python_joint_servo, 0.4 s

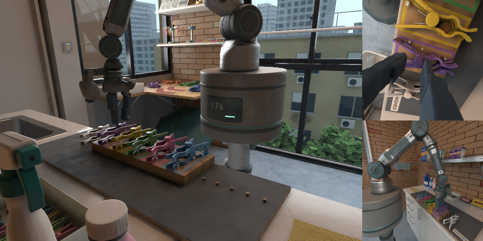R joints 34 44 114 4 20 53, 444 -275 107, 4 0 -100, 100 -2 4, 29. Torso joints 411. Base. Camera 967 414 347, -76 -58 -28, -60 80 -3
arm.servo_j([0.598, 0.770, 1.996, 0.068, 0.341, 0.927])
arm.gripper.move(0.029)
torso.move(0.411)
base.move(0.000, 0.000, 0.000)

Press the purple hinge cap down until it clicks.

arm.servo_j([0.603, 0.780, 2.007, 0.011, 0.350, 0.975])
